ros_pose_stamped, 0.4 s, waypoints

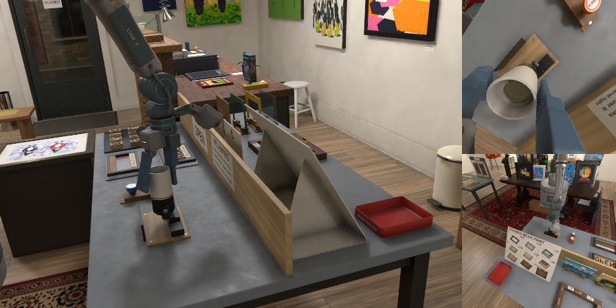R 582 38 125, 0 1 -100, 98 20 0, 76. Base. Camera 202 -875 559, 50 79 -36, 83 -55 -7
pose: {position: {x: 0.5817, y: 0.0380, z: 0.1251}, orientation: {x: -0.633, y: -0.774, z: -0.004, w: 0.003}}
gripper: {position: 0.0755}
base: {forward: 0.0000, left: 0.0000, turn_left: 0.000}

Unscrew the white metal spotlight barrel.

pose: {position: {x: 0.5780, y: 0.0160, z: 0.1251}, orientation: {x: -0.854, y: -0.520, z: -0.003, w: -0.002}}
